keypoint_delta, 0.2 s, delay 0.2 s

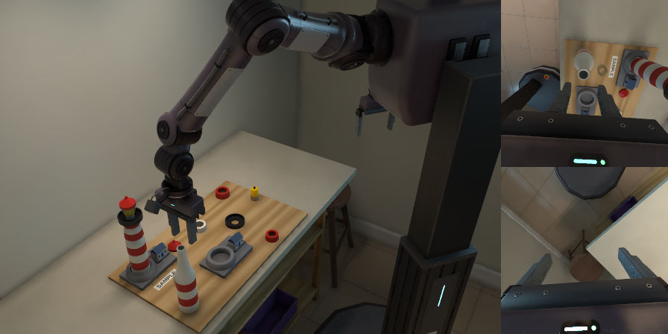R 402 807 1407, 0 100 0, -96 0 -30, 110. L -176 770 855, 0 100 0, -82 0 57, 43. Base. Camera 1021, -1 56 83, 100 2 0

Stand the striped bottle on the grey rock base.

R500500500500500500500500500 L491502484501500500501500500 B500500500
